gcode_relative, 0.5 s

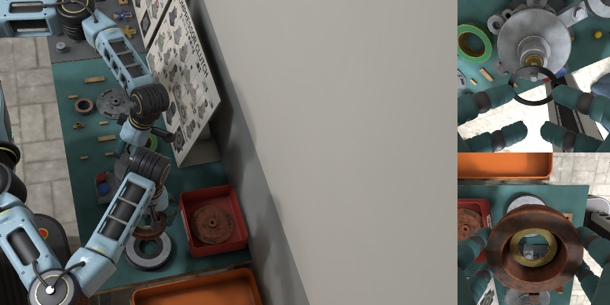R 369 -311 232, 0 0 -100, -100 9 0, 79, tips 19 -47 131, 19 48 131, -19 48 131, -19 -48 131. L 385 -101 213, -18 13 -98, -57 -82 0, 31, tips 19 23 109, 19 -24 109, -19 -13 105, -19 14 105. Base. Camera 135 -960 1553, 30 48 -82, 93 -35 13

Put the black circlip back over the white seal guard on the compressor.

T1 G91 G1 X0.3 Y0.5 Z0.0 A0.0 B0.0 C0.0 S64.7
T2 G91 G1 X0.2 Y0.3 Z-30.7 A-0.1 B0.1 C0.0 S16.3
T2 M100 (middle) 0.0 -1.6 1.8
T2 M100 (ring) 0.0 0.9 1.0
